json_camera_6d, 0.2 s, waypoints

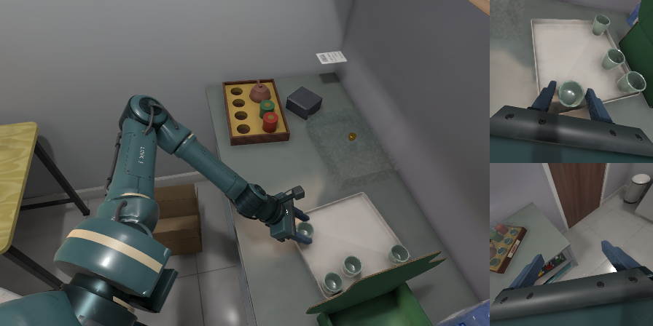R 8 723 132, 72 58 37, -30 75 -60, 110. L 162 178 850, 71 44 54, -2 79 -62, 57. Base. Camera 1479, 2 -61 -79
{"right": {"position": [0.008, 0.723, 0.132], "rotation": [0.625, -0.319, -0.712, -0.297, 0.747, -0.595], "gripper": 0.110}, "left": {"position": [0.162, 0.178, 0.850], "rotation": [0.701, -0.427, -0.571, -0.021, 0.788, -0.615], "gripper": 0.057}, "base": [0.000, 0.000, 0.000]}

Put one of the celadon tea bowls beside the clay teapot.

{"right": {"position": [0.008, 0.723, 0.132], "rotation": [0.625, -0.319, -0.712, -0.297, 0.747, -0.595], "gripper": 0.110}, "left": {"position": [0.162, 0.178, 0.849], "rotation": [0.698, -0.420, -0.580, -0.029, 0.793, -0.609], "gripper": 0.052}, "base": [0.000, -0.001, -0.001]}
